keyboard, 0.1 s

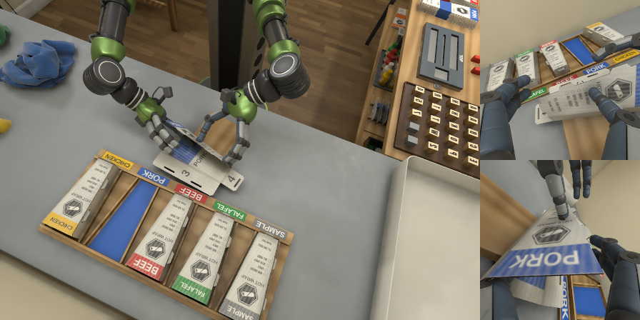R -113 596 337, 70 28 -66, -23 -78 -58, 90, tips 0 -54 145, 12 53 146, -12 52 147. L -21 549 305, -50 51 -70, -67 28 69, 89, tips 0 54 146, 12 -52 146, -12 -53 147. Base. Camera 676, 6 89 44, 100 -7 0

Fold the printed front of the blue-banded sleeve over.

R> z8 L> f6 s3 i3 q2 j1
